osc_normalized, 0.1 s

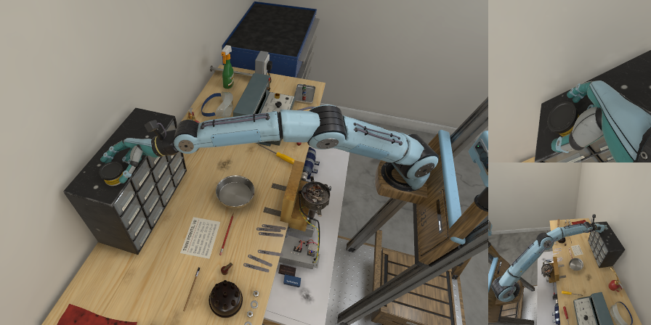R 1076 372 334, 44 76 -47, 87 -50 0, 82, tips 15 -1 125, 24 97 125, 7 95 125, -10 40 62, -21 40 56. Camera 532 840 1038, 21 -64 -74, -95 -31 -1

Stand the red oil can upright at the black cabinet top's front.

[-0.088, -0.102, 0.007, 0.015, 0.002, -0.044, -1.00, -0.002, -0.019, -0.001, 0.000, 0.000, 0.000, 0.000, 0.023, 0.000, 0.000, -0.002, 0.010, 0.002, -0.005, 0.010]
